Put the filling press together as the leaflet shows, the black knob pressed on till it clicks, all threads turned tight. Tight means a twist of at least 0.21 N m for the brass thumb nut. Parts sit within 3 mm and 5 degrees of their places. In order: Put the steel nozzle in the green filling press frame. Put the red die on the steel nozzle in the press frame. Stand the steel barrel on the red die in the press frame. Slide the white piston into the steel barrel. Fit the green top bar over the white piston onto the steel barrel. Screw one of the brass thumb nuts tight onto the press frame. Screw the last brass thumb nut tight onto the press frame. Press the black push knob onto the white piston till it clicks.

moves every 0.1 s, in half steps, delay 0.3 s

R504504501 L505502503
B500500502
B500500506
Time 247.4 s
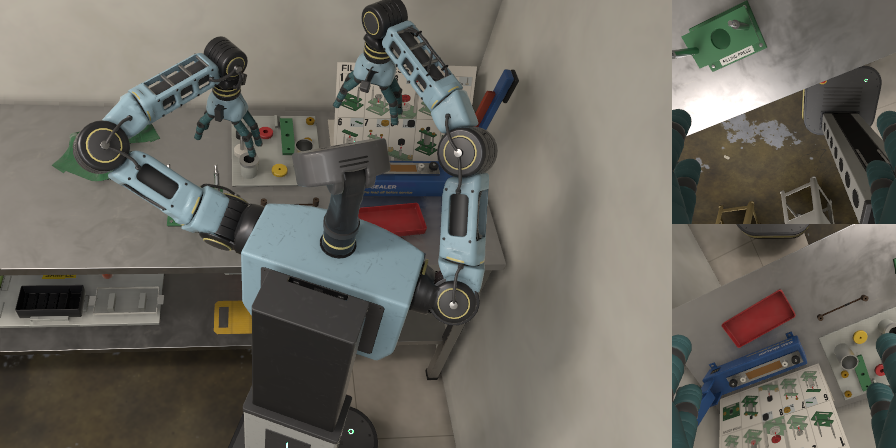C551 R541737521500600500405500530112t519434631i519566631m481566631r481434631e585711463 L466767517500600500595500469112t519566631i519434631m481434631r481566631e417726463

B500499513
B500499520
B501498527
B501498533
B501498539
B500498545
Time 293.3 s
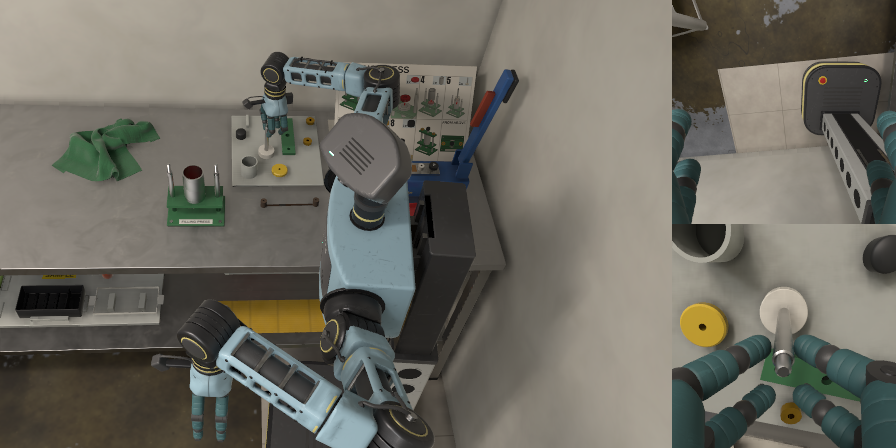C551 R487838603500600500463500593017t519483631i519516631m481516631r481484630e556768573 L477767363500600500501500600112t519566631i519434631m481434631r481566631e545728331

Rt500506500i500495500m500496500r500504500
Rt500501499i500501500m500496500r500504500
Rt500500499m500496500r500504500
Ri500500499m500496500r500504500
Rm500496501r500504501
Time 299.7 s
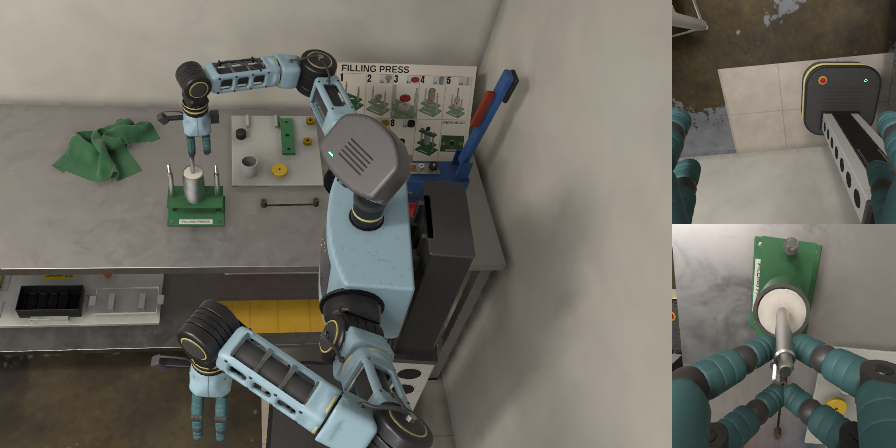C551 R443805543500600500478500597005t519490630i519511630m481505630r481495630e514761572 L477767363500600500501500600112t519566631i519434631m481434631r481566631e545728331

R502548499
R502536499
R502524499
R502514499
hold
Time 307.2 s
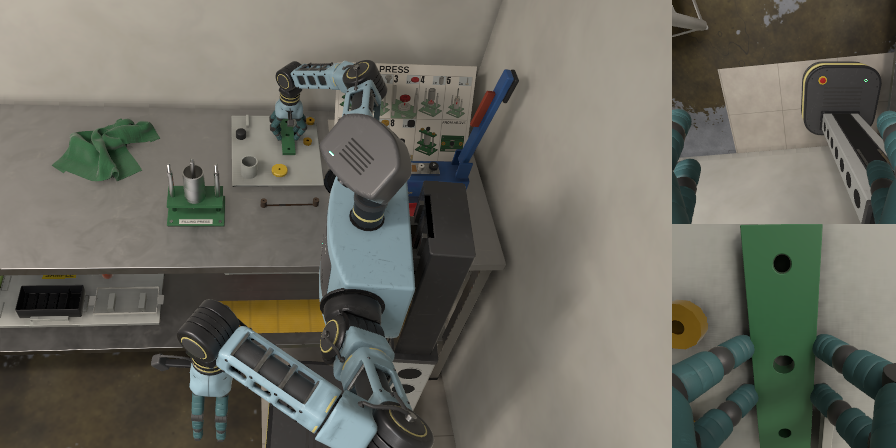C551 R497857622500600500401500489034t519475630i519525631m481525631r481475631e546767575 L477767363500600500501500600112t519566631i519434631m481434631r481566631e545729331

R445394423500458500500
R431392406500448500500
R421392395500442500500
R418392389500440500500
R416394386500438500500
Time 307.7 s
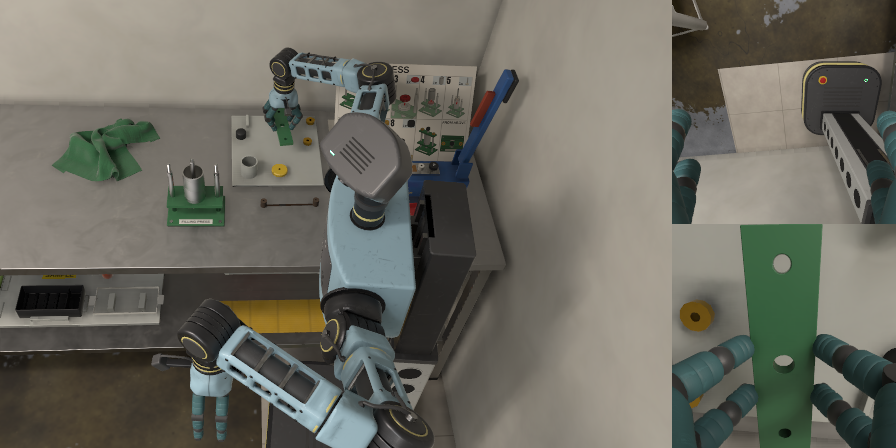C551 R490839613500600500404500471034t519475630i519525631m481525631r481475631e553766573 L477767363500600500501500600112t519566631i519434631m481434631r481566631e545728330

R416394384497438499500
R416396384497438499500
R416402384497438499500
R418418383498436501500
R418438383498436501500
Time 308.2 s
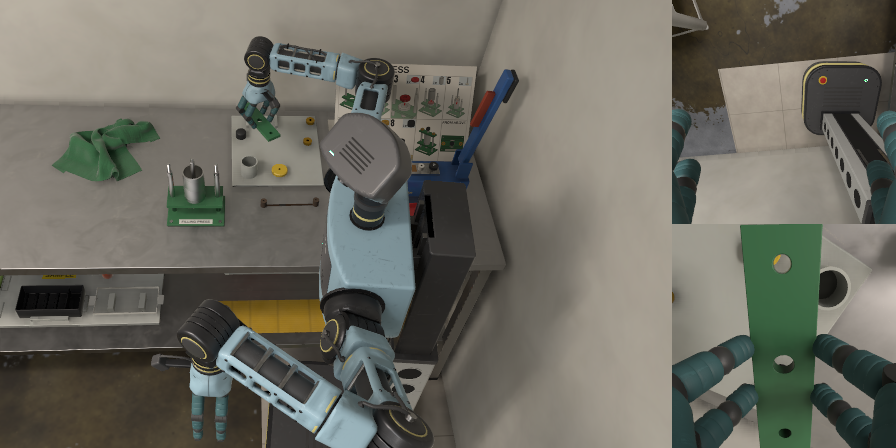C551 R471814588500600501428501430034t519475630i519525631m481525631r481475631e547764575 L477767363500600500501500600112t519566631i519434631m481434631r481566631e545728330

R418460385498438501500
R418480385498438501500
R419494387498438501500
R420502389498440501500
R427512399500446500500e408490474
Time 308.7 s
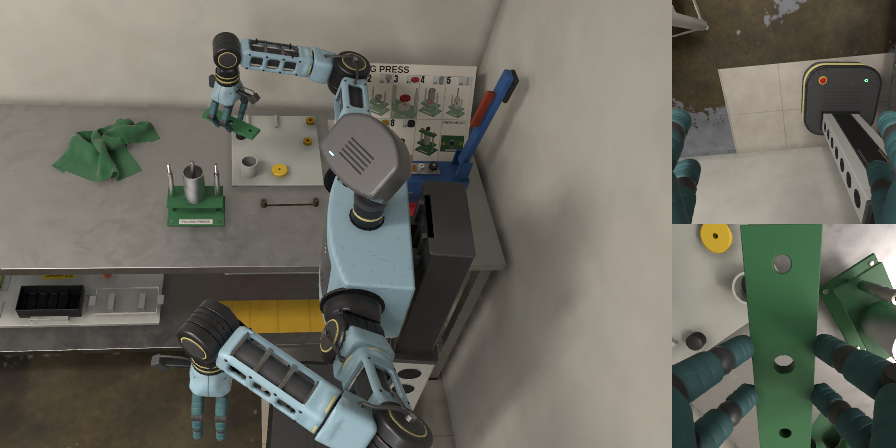C551 R456801566500600501462501407034t519475630i519525631m481525631r481475631e528762575 L477767363500600500501500600112t519566631i519434631m481434631r481566631e545728330

R437522413500454500500
R455526436501466502500
R472524456499476503500
R487516477
hold
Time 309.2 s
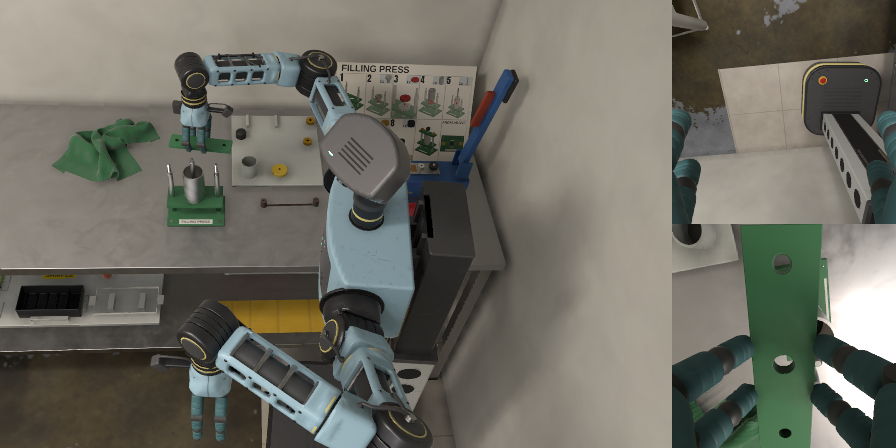C551 R440803545501600501501501400034t519475630i519525631m481525631r481475631e510760570 L477767363500600500501500600112t519566631i519434631m481434631r481566631e545728330

hold
hold
R502504499500500500500
R502508499
R502516499
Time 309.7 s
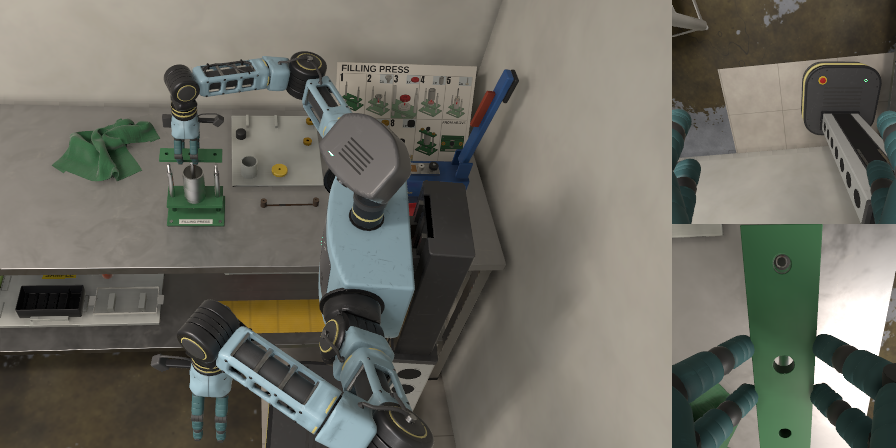C551 R437806541500600500509500400034t519475630i519525631m481525631r481475631e508761570 L477767363500600500501500600112t519566631i519434631m481434631r481566631e545728330

R502522499
R502526499
R502526499
R502520499
R504514499
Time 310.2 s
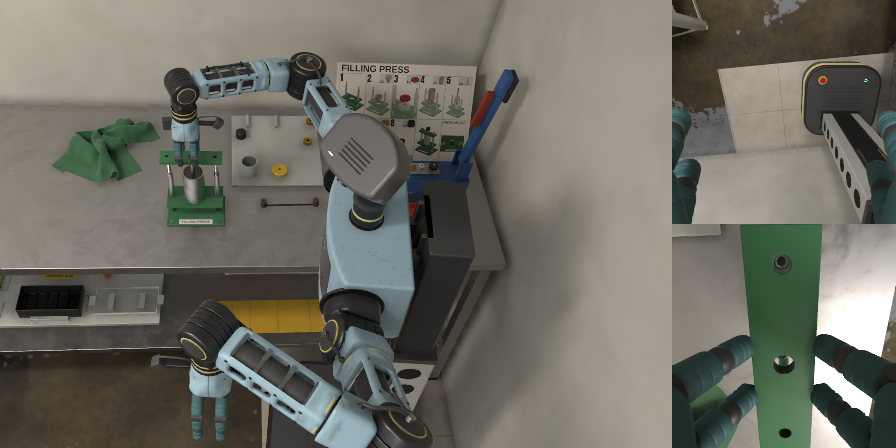C551 R437809541500600500509500400034t519475630i519525631m481525631r481475631e508762570 L477767363500600500501500600112t519566631i519434631m481434631r481566631e545728330

R502508499
hold
hold
hold
hold
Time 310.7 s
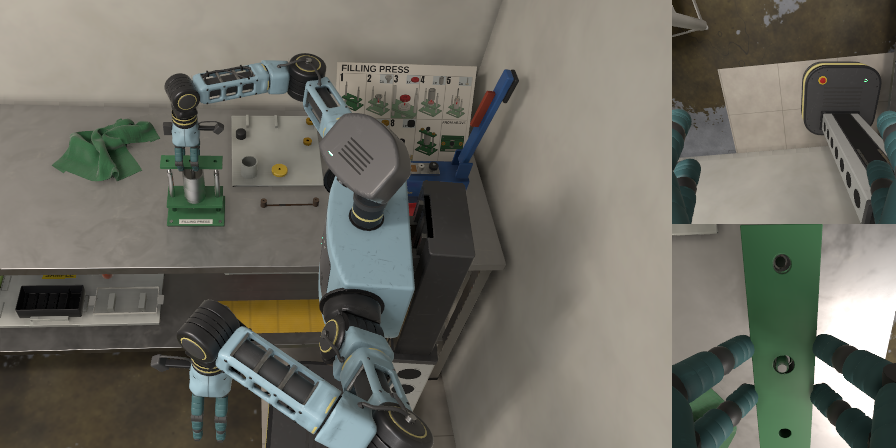C551 R437812541500600500509500400034t519475630i519525631m481525631r481475631e508762570 L477767363500600500501500600112t519566631i519434631m481434631r481566631e545728330

hold
R504502501
R504506501
R504512501
R502514499
R502514499
R502510499
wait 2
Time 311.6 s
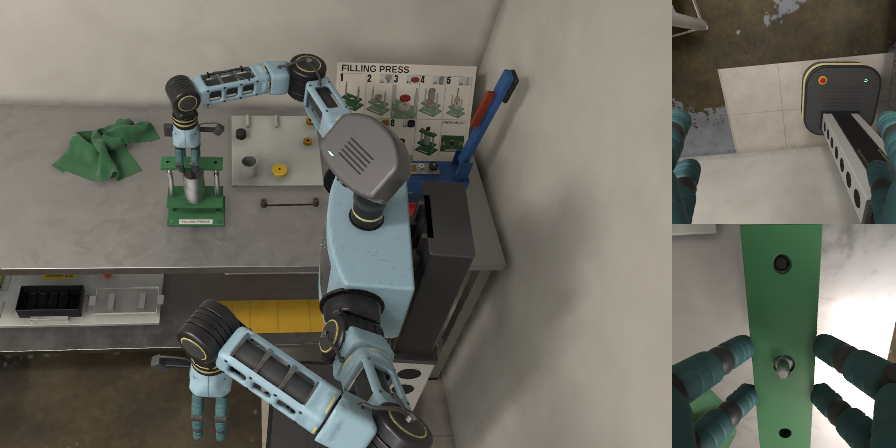C551 R437814541500600500509500400034t519475630i519525631m481525631r481475631e508763570 L477767363500600500501500600112t519566631i519434631m481434631r481566631e545728330

R502502499
hold
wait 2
R502504499
R502510499
R504520499
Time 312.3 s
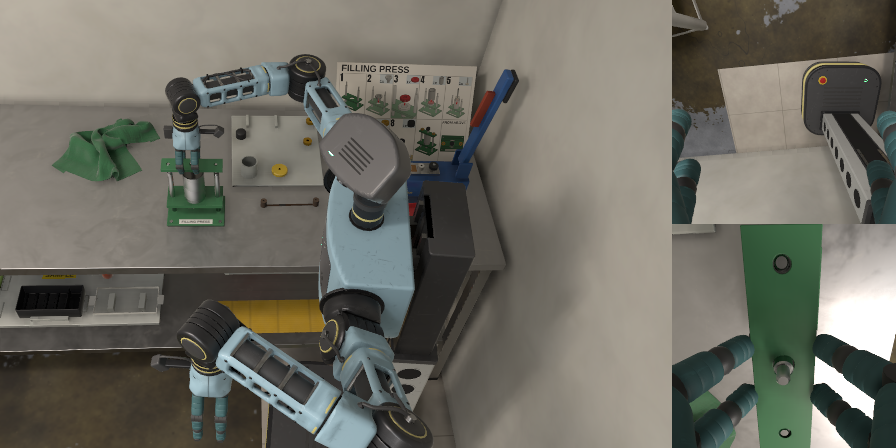C551 R437815541500600500509500400034t519475630i519525631m481525631r481475631e508763570 L477767363500600500501500600112t519566631i519434631m481434631r481566631e545728330

R504526499
R503526501
R503520501
R503512501
R502506499
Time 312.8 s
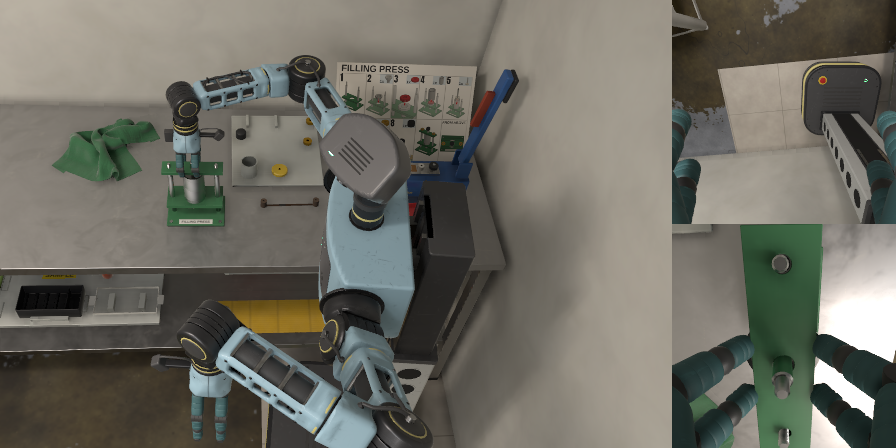C551 R437819541500600500509500400034t519475630i519525631m481525631r481475631e508764570 L477767363500600500501500600112t519566631i519434631m481434631r481566631e545728330

hold
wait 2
Rt500507498i500487496m500487496r500513496
Rt500499500i500499500m500499500r500499500
Rt500498500i500502500m500502500r500498500
Rt500496500i500504500m500504500r500496500
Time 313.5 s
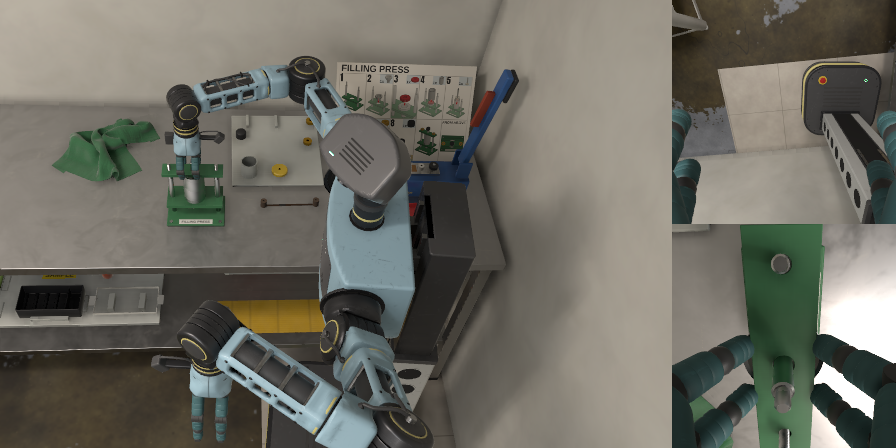C551 R437820541500600500509500400035t519474630i519525631m481526631r481474631e508764570 L477767363500600500501500600112t519566631i519434631m481434631r481566631e545728330

Rt500494500i500507500m500507500r500494500
Ri500507500m500507500r500494500
Ri500505500m500504500r500496500
Ri500502500
hold
R502500499t500500501
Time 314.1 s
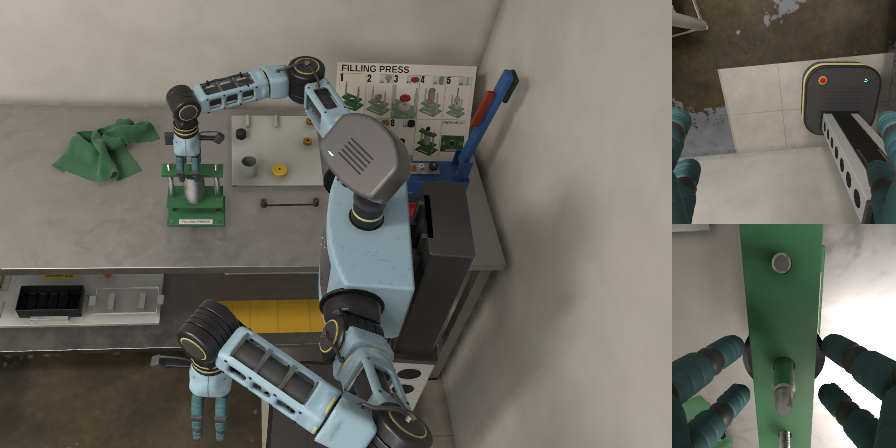C551 R437821541500600500509500400049t519467630i519533631m481533631r481467631e508764570 L477767363500600500501500600112t519566631i519434631m481434631r481566631e545728330

R502494499
R502486499
R502468499
R503446501
R508428506500502500500t500512500i500488501m500488501r500511501
R517418514500504500500
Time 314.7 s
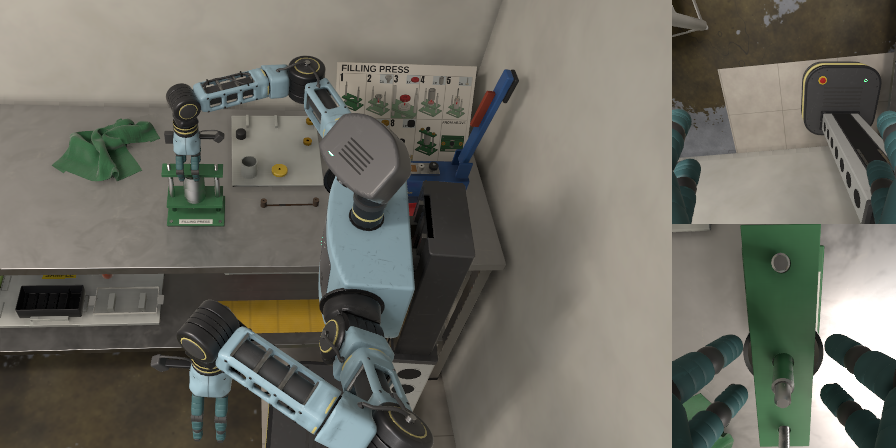C551 R437818541500600500509500400050t519467631i519533631m481533631r481467631e508764570 L477767363500600500501500600112t519566631i519434631m481434631r481566631e545728330

R534428529499508498500t500512500i500488500m500488500r500512500
R552444547500514500500t500504499i500495499m500495499r500506499
R573468565499520498500t500509497i500487496m500487496r500514496
R589484584500526500500t500503499i500495499m500495499r500505499
R598502593499528498500t500508497i500488496m500488496r500511496
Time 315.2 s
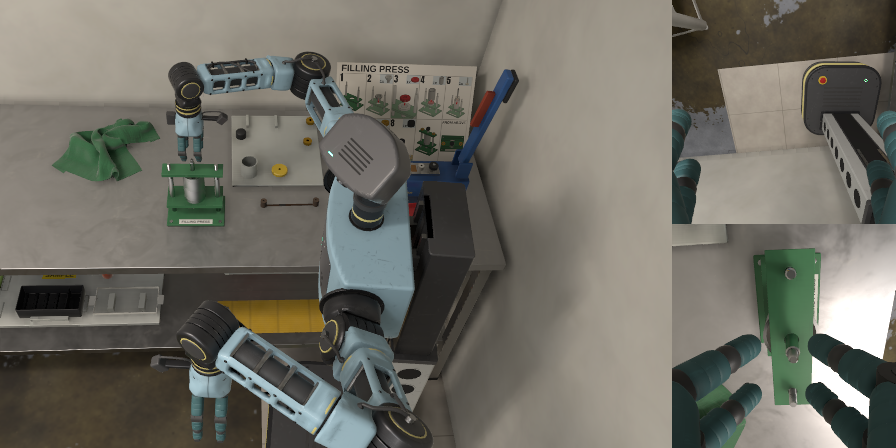C551 R442802546500600500503500400024t519480631i519521631m481521631r481479631e512761572 L477767363500600500501500600112t519566631i519434631m481434631r481566631e545728330

R603514598499528498500t500497502i500504502m500504502r500496502
R606534599499528498500i500505502e617516506
R606552599502530499500t500495502e616518498 Le501496504
R605574597502530499500e614518488
R603588598502530499500e607512481
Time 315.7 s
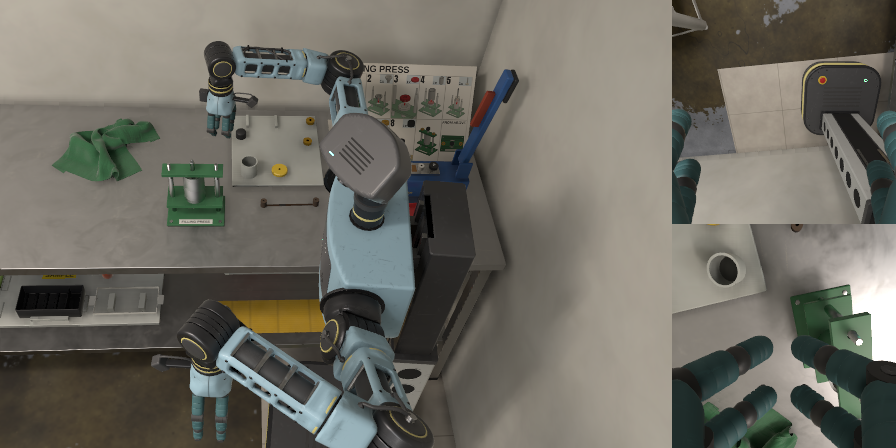C551 R460803564500600499486499401016t519483631i519516630m481515630r481484630e535762576 L477767363500600500501500600112t519566631i519434631m481434631r481566631e545728330

R605600597499530498500e597508476
R605602597499530498500e584508474
R605604597502530499500e573508473
R605604597502528499500
R605604597502528499500
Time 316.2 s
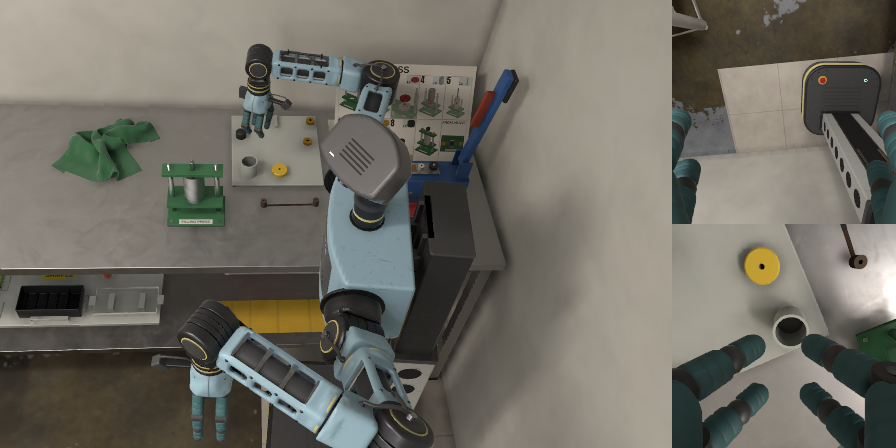C551 R482821585500600499464499407022t519481631i519519631m481519631r481481631e557765572 L477767363500600500501500600112t519566631i519434631m481434631r481566631e545728331

R603604598502528499500
R598598593502528499500
R589588584502526499500
R571570566502520499500e503516497
R550550547502514499500
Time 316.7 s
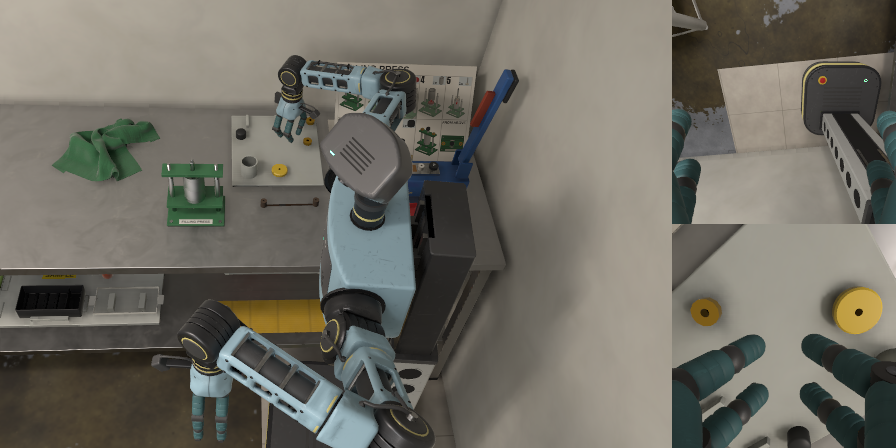C551 R503843606500600499446499416022t519481631i519519631m481519631r481481631e566767569 L477767363500600500501500600112t519566631i519434631m481434631r481566631e545728331

R530530528503508501500
hold
R505506503502502499500
R500502500
hold
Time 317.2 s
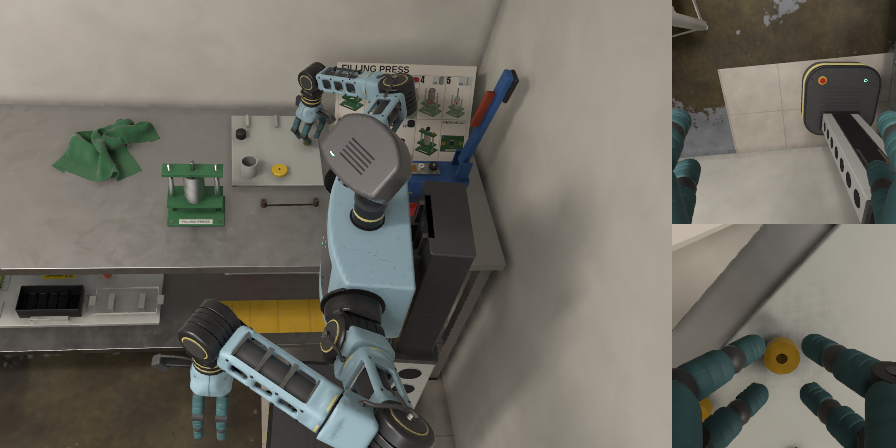C551 R514853616500600499437499422022t519481631i519519631m481519631r481481631e566769568 L477767363500600500501500600112t519566631i519434631m481434631r481566631e545728331

hold
hold
hold
R499500498
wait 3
R499506498
R497512499
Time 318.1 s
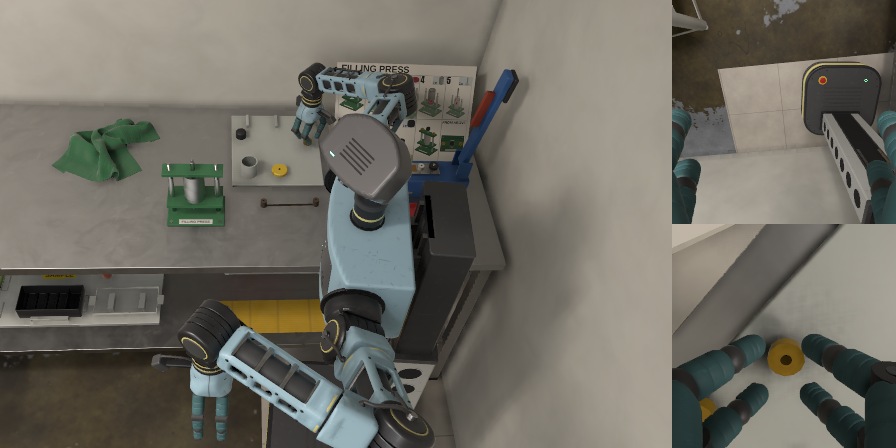C551 R514853616500600500437500422022t519481631i519519631m481519631r481481631e566769569 L477767363500600500501500600112t519566631i519434631m481434631r481566631e545728331

R497522499
R497528499501500502500i500499500m500499500r500501500
R499528498t500504499i500494498m500494498r500506498
R501522497t500503500i500498500m500498500r500502500
Rt500503500i500496499m500495499r500505499
R502506499t500499501i500501501m500501501r500499501
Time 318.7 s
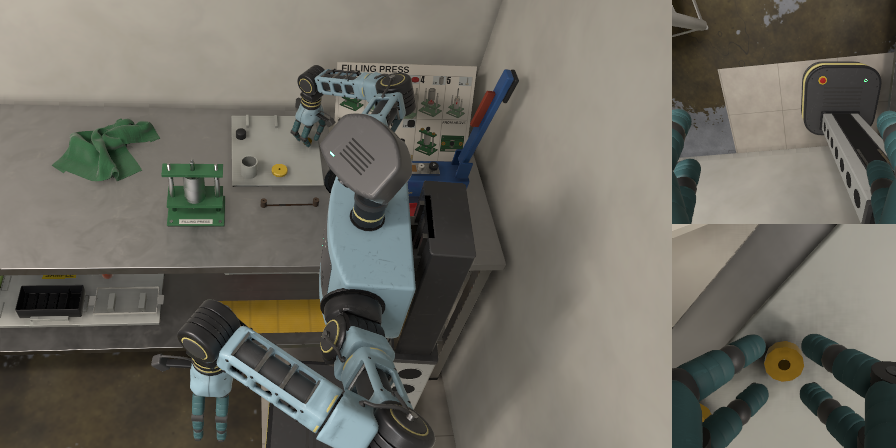C551 R513857616500600500437500422021t519481631i519518631m481518631r481482631e564770569 L477767363500600500501500600112t519566631i519434631m481434631r481566631e545728331

Rt500499500
Rt500505500i500497501m500496501r500504501
Ri500496500m500495500r500505500
Ri500495500m500494500r500506500
Rt500505500i500495500m500494500r500506500
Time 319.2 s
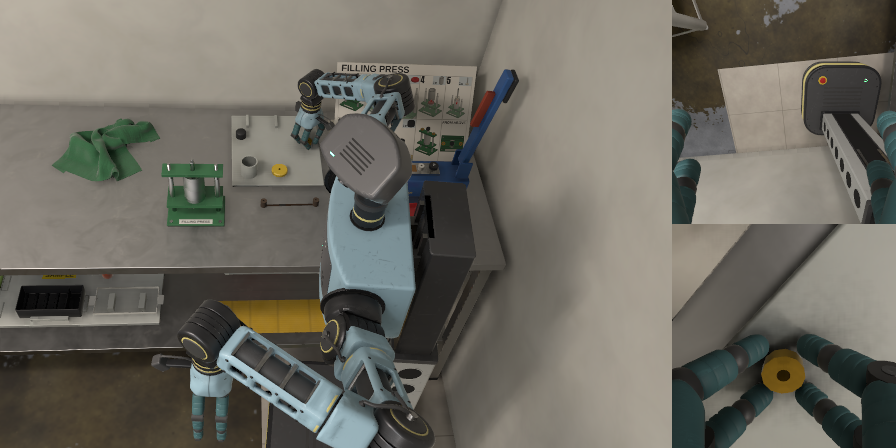C551 R513859616500600500437500422015t519484631i519516631m481515631r481485631e564770569 L477767363500600500501500600112t519566631i519434631m481434631r481566631e545728331

Rt500505500i500495500m500495500r500505500
Rt500505500i500495500m500494500r500506500
Rt500506500i500497500
Rt500503498i500495497m500494497r500505497
Rt500507496i500489495m500487494r500512494
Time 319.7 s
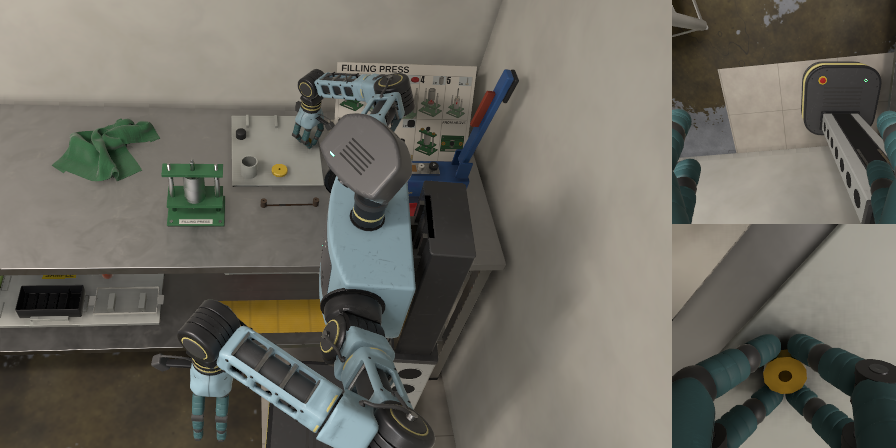C551 R513858616500600500437500422000t519492631i519509632m481508632r481493632e564770569 L477767363500600500501500600112t519566631i519434631m481434631r481566631e545728331

Ri500488495
hold
Rt500506498
Rm500491496r500509496
hold
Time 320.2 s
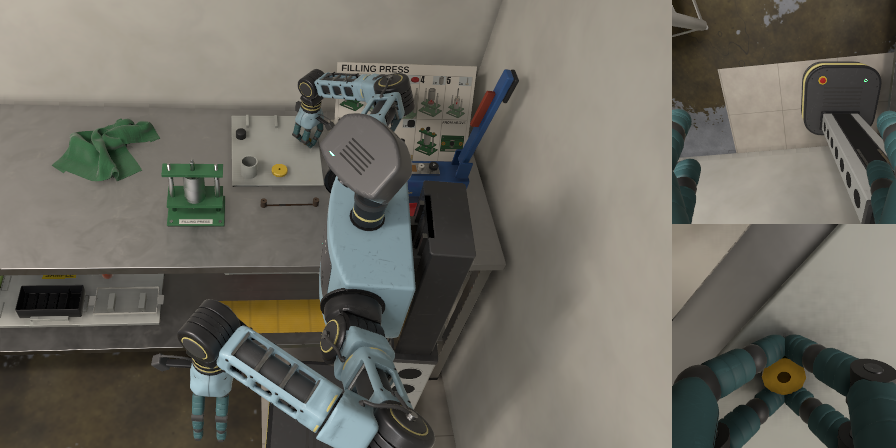C551 R513859616500600500437500422000t519496629i519504630m481504631r481496630e564770569 L477767363500600500501500600112t519566631i519434631m481434631r481566631e545728331

hold
R499492498
R497478497500498500500
R488456487500490500500
R473434475500478500500
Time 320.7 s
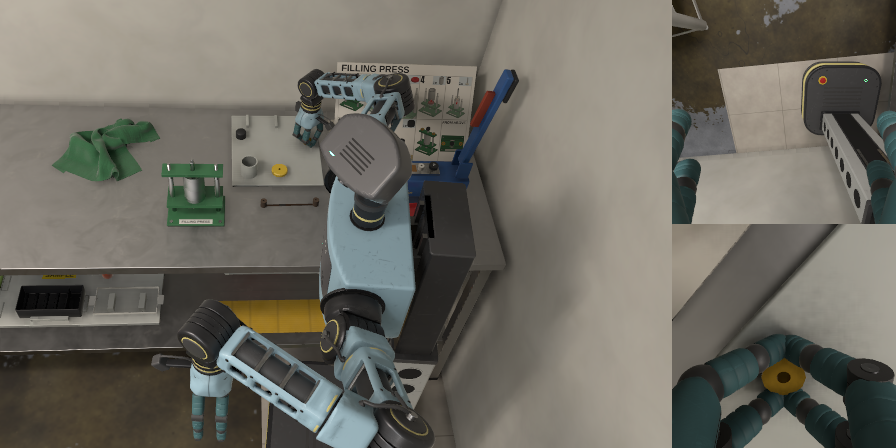C551 R513858616500600500437500422000t519497630i519504630m481503631r481496630e564770569 L477767363500600500501500600112t519566631i519434631m481434631r481566631e545728331

R450414455500462500500
R429400438500446500500t499505498i500491496m500490495r500511495e506482498
R409392423500432500500t499506497i500489495m500488494r500513494e493488504
R398390414500424500500e478492511
R392390408499418498500e462494518
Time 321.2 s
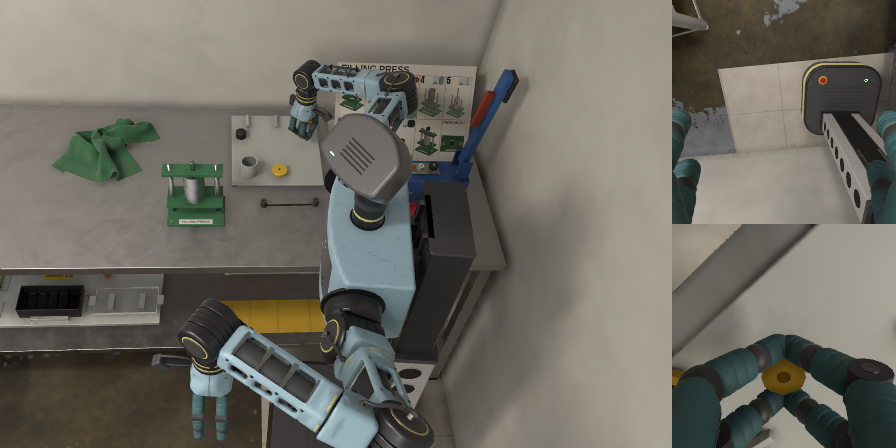C551 R506844610499600500453500412000t519497630i519504630m481503631r481496630e566767568 L477767363500600500501500600112t519566631i519434631m481434631r481566631e545728331

R389392406497416499500
R389392406497416499500
R389392406498416501500
R389392405498416501500
R389398405498414501500
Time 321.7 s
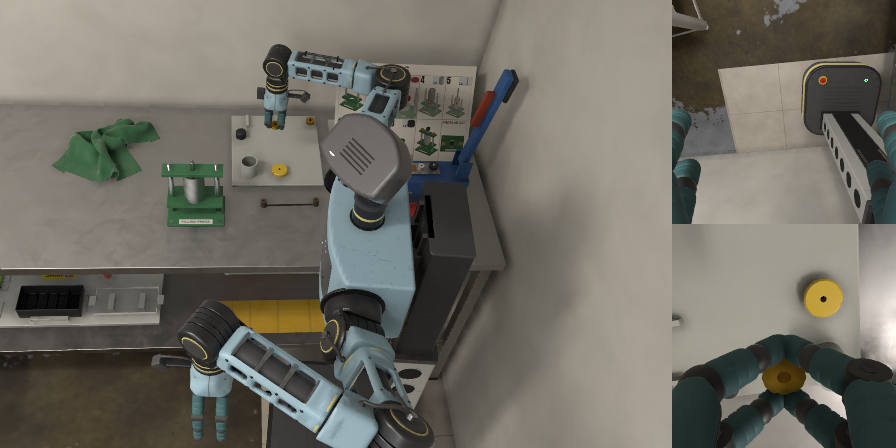C551 R484821591500600500508500400000t519497629i519504630m481503630r481497630e558765572 L477767363500600500501500600112t519566631i519434631m481434631r481566631e545728331

R388416403498414501500
R391436404500416500500
R391462404500416500500
R391480404500416500500
R391494404499416503500
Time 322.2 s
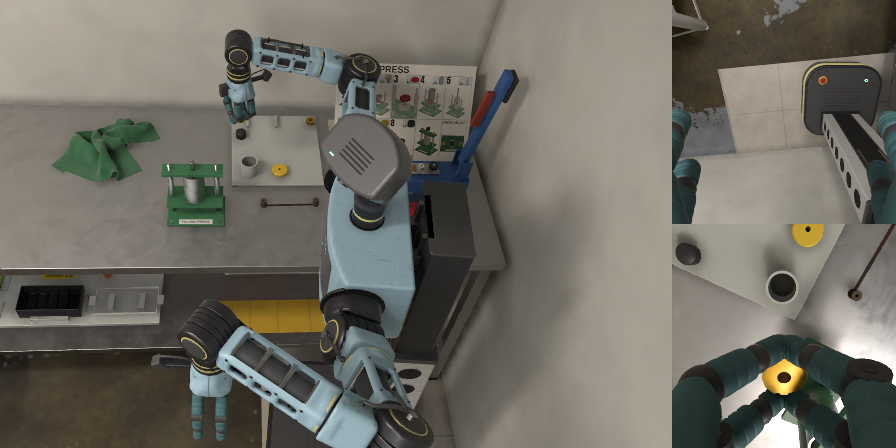C551 R459801570501600500568500427000t519497629i519504630m481503630r481497630e535763576 L477767363500600500501500600112t519566631i519434631m481434631r481566631e545728331

R393502405499418503500e383486467
R394514409499418503500
R400528414499422503500
R414544424501432502500
R431556440501446502500
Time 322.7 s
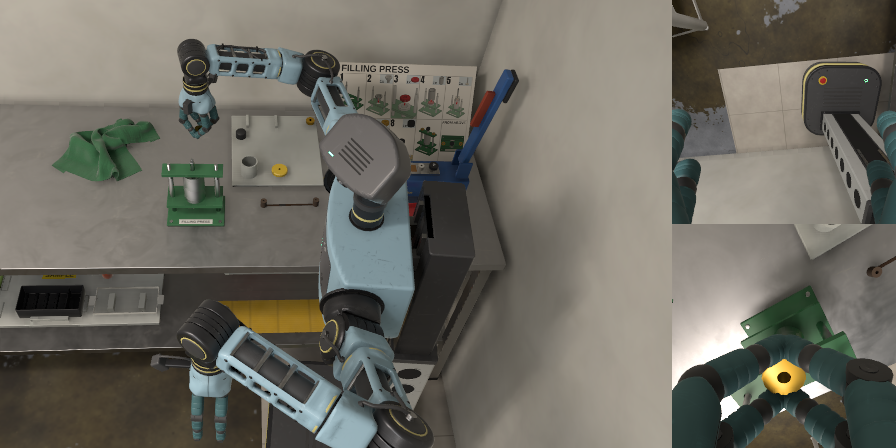C551 R438799552501600500596499473000t519497630i519504630m481503630r481497630e510760571 L477767363500600500501500600112t519566631i519434631m481434631r481566631e545728331

R454552460501464502500
R475540479499480503500
R491524490
R499512498
Rt499503499i500493497m500492496r500508496
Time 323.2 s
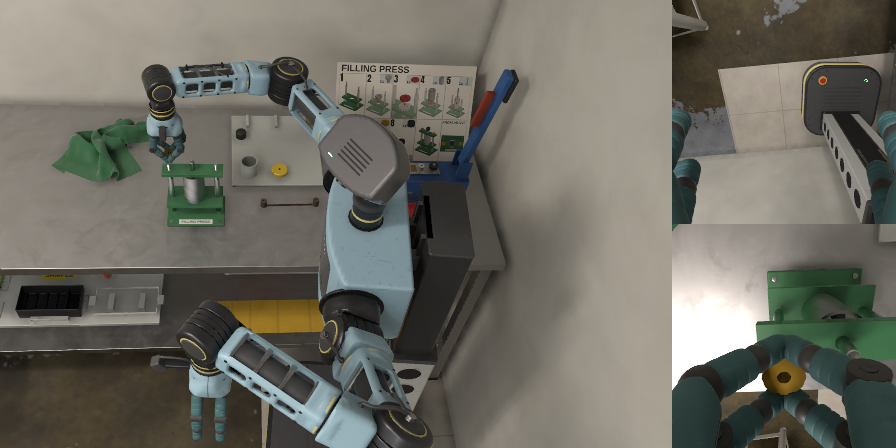C551 R424809540501600500599499510000t519497630i519504630m481503630r481497630e496762563 L477767363500600500501500600112t519566631i519434631m481434631r481566631e545728331

hold
hold
hold
hold
R504500501
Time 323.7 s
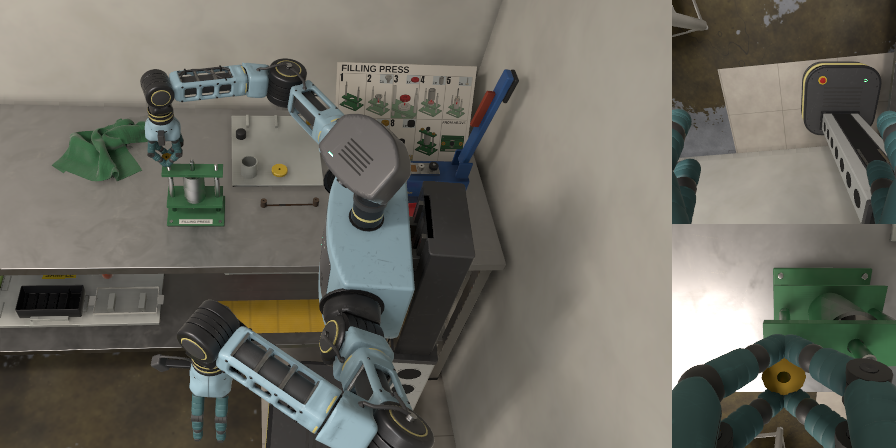C551 R423810540500600500599500511000t519496630i519504630m481503630r481496631e496762563 L477767363500600500501500600112t519566631i519434631m481434631r481566631e545728331

hold
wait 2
R503504501
R503508501
R504516501
R504522499503498501500
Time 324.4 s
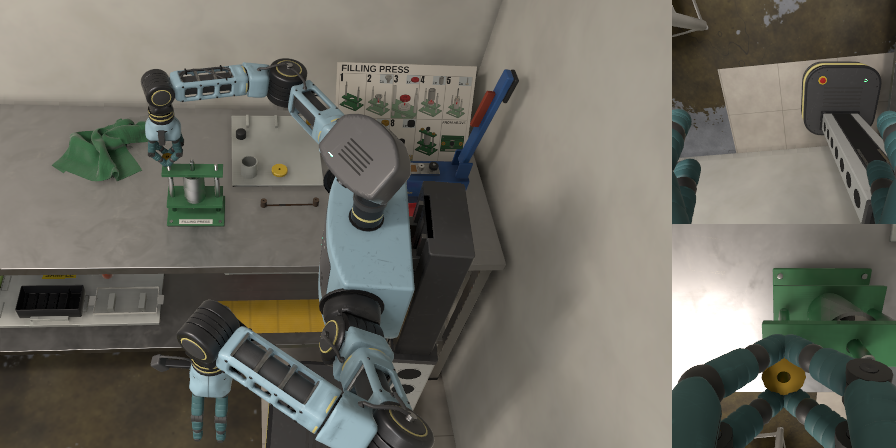C551 R424810540500600500599500511000t519496630i519504630m481503630r481496631e496762563 L477767363500600500501500600112t519566631i519434631m481434631r481566631e545728331

R504528499
R502528499
R502524499500500500500
R503516501
R502510499
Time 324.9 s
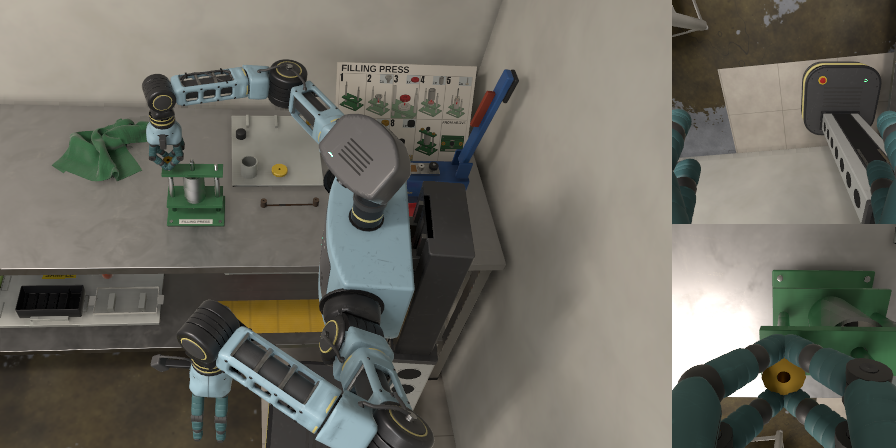C551 R424814540500600501599500511000t519496630i519504630m481503630r481496631e497764563 L477767363500600500501500600112t519566631i519434631m481434631r481566631e545728331

hold
R503502501
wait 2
R503502501500548500500
R502500499500596500500e496494501
R502500499500634500500
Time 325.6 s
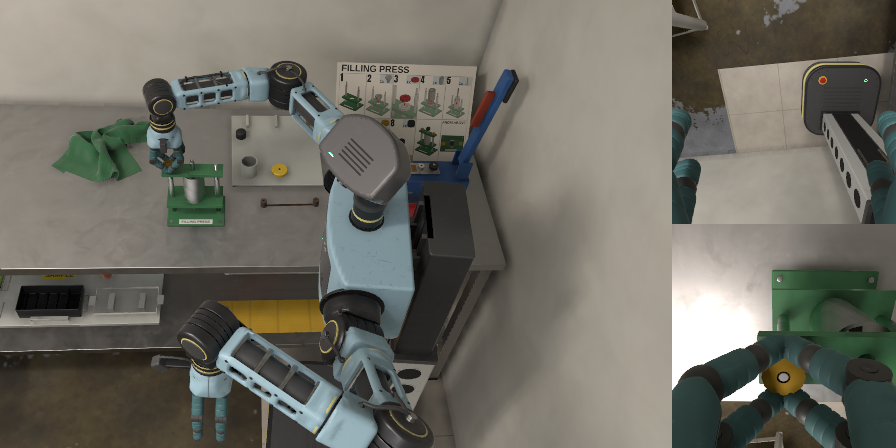C551 R424816540500600500599500511000t519496630i519504630m481503630r481496631e497764563 L477767363500600500501500600112t519566631i519434631m481434631r481566631e545728331

R500500500500648500500t500505498i500492496m500490496r500510496
R502500499500650500500t500506497i500490495m500489494r500511494
R503502501500652500500t499507497i500489495m500487494r500512494e498498501
R503502501500652500500r500512494
R503500501500652500500
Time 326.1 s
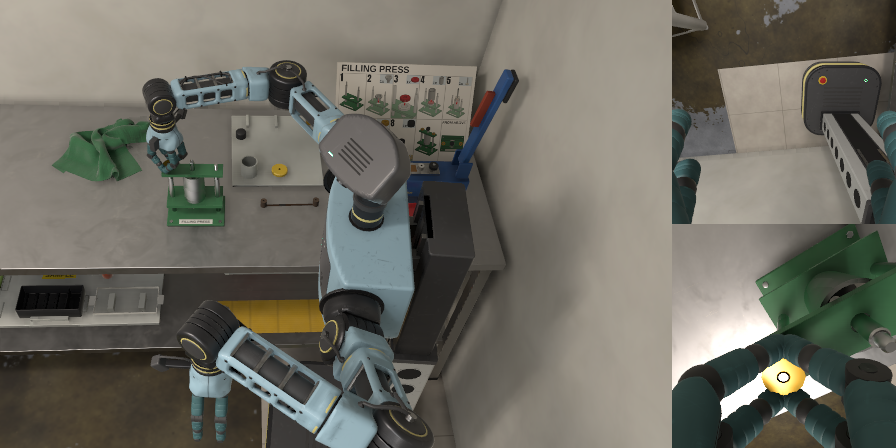C551 R424816540500600500574500432000t519496630i519504630m481504631r481497630e497764563 L477767363500600500501500600112t519566631i519434631m481434631r481566631e545728331

R503500501500652500500i500490495m500488494
R503502501500652500500t499505497i500491495m500489494r500510495e496496501
R502502499500652500500
R502500499500650500500
R502500499500650500500t499507497i500489494m500488493r500512494
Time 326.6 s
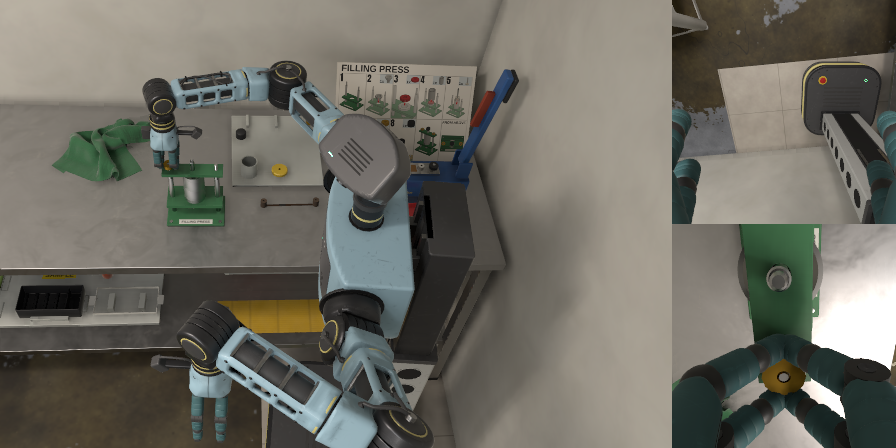C551 R424816540500600500484500401000t519497630i519503630m481503631r481497630e497764563 L477767363500600500501500600112t519566631i519434631m481434631r481566631e545728331

R503500501500652500500e498498501
R503500501500652500500
R503500501500652500500
R502500499500652500500
R502500499500652500500e501496502
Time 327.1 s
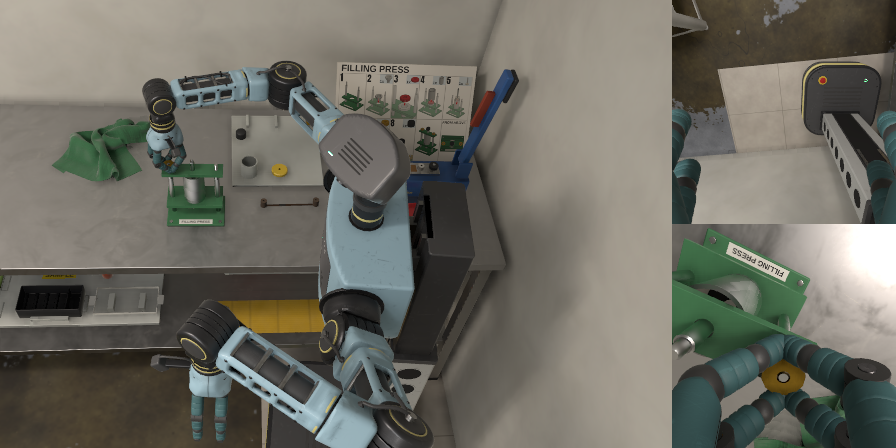C551 R424816540500600500405500469000t519497630i519503630m481503630r481497630e497764563 L477767363500600500501500600112t519566631i519434631m481434631r481566631e545728331

R502500499500652500500
R502500499501652502500
R502500499501652502500
R502500499501650502500e501498502
R502500499500650500500
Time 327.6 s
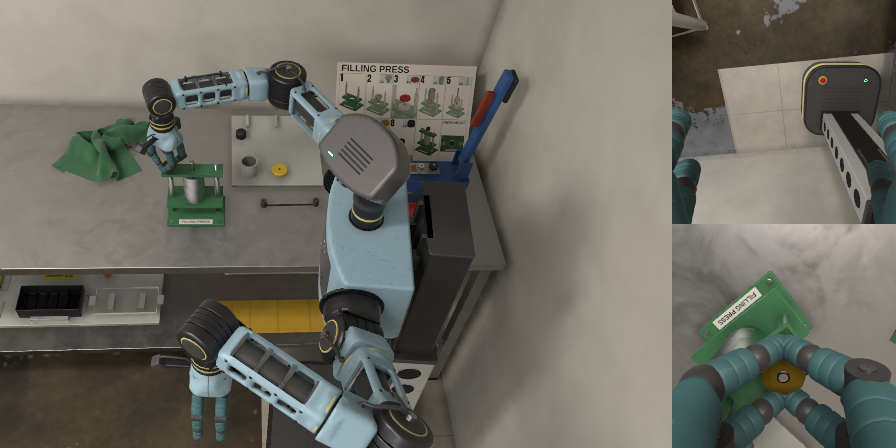C551 R424816540500600500429500570000t519497630i519503630m481503630r481497630e497764563 L477767363500600500501500600112t519566631i519434631m481434631r481566631e545728331

R502500499500652500500
R502502499500652500500
R502502499500644500500i500490495m500488494r500511494e498496501
R502500499500604500500t499502498i500495497m500494496r500506496
Rt499494500i500505500m500504499r500495499
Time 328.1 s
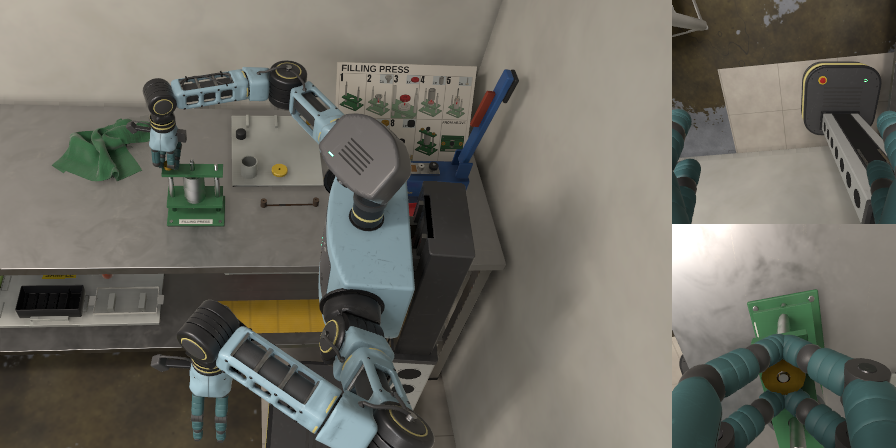C551 R424817540500600500530500595000t519497630i519503630m481503630r481497630e497764563 L477767363500600500501500600112t519566631i519434631m481434631r481566631e545728331

Rt499488501i500512501m500511501r500488501
Rt500488501i500513501m500512501r500487501
Rt500490501i500512501m500511501r500487501
Rt500497500m500505500r500494500
Ri500501500m500501500r500498500
